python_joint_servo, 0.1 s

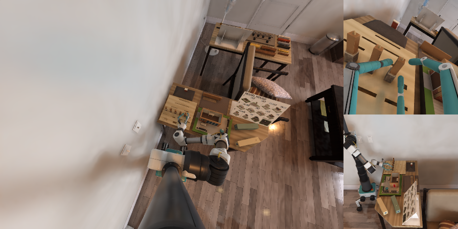R joints 39 26 -115 99 -33 -96 -147, 488 -53 70, 92 -14 -37, -15 -99 0, 42, tips 0 -27 200, 24 14 200, -24 14 200. Torso joints 509. Base. Camera 29 5 1212, 35 7 -93, 20 -98 0
arm.servo_j([0.681, 0.451, -2.009, 1.723, -0.578, -1.674, -2.571])
arm.gripper.move(0.042)
arm.move_thumb(0.000, -0.027, 0.200)
arm.move_index(0.024, 0.014, 0.200)
arm.move_middle(-0.024, 0.014, 0.200)
torso.move(0.509)
base.move(0.000, 0.000, 0.000)

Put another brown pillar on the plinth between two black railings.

arm.servo_j([0.688, 0.453, -2.006, 1.712, -0.571, -1.651, -2.570])
arm.move_thumb(0.000, -0.028, 0.200)
arm.move_index(0.024, 0.013, 0.200)
arm.move_middle(-0.023, 0.014, 0.200)
